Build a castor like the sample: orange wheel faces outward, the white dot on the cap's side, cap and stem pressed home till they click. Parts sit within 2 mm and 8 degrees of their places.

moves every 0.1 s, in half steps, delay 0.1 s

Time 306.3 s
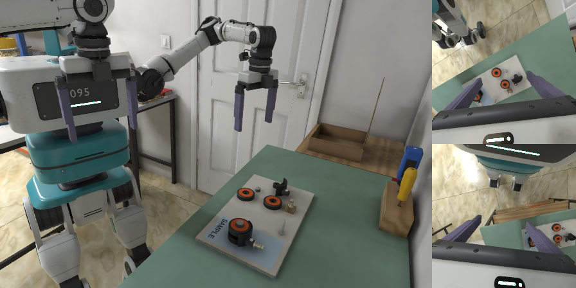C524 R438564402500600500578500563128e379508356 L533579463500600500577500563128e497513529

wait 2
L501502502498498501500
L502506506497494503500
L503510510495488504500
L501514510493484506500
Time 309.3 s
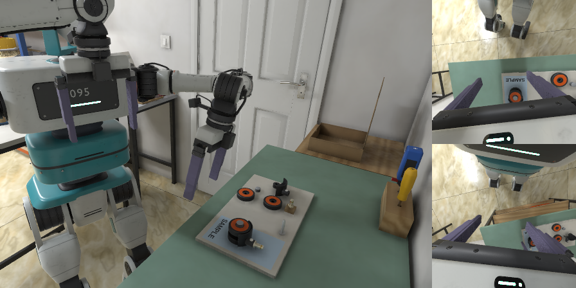C524 R438564402500600500578500563128e379508357 L494601405481598495543513589128e521551483

L494484479505498482500e490458461
L497486484505498482500e491462469
L498490488504500484500e490470474
L498492492503500489500e492478481
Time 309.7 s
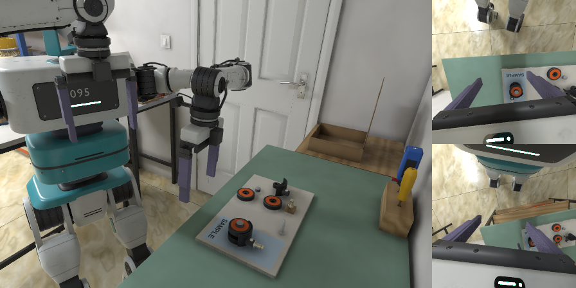C524 R438564402500600500578500563128e379508357 L493598401496600499543503590128e518541474

L499494496500498494500
hold
L500500500500500500500
hold
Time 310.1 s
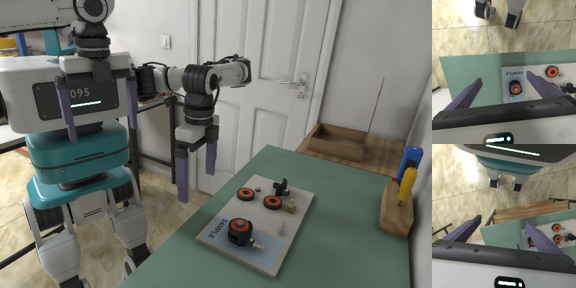C524 R438564403500600500578500563128e379508356 L492597400500600500542500591128e517538471

hold
B500500502
B500500507
B500500516
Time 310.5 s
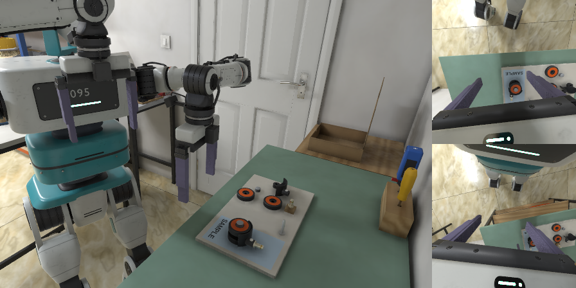C524 R438564403500600500577500563128e380508356 L493597401500600500542500591128e517538471

B500500526
B500500535
L502500501 B500500542
R501500502 B500500550
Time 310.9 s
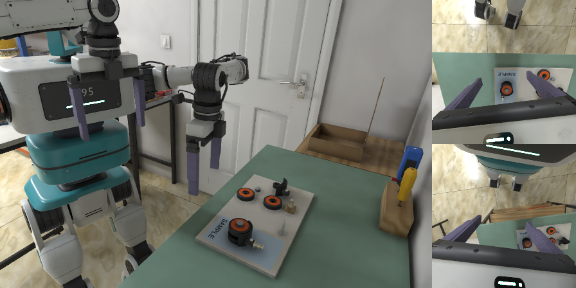C524 R443564407500600500571500570128e387508356 L498597410500600500534500594128e516538481

B500500557
B500500563
B500500568
B500500573
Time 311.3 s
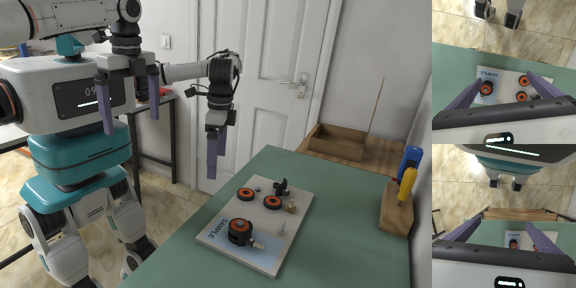C524 R452564418500600500558500582128e405508358 L505597431500600500517500599128e511538502

L501500502 B500500576
B500500579
B500500581
B500500581
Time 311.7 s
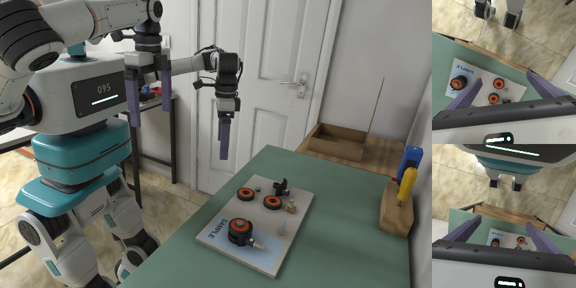C524 R460564434500600500537500593128e428508364 L509597459500600500493500600128e498538530

R501500502 B500500580
B500500578
R500500500 B500500575
B500500572
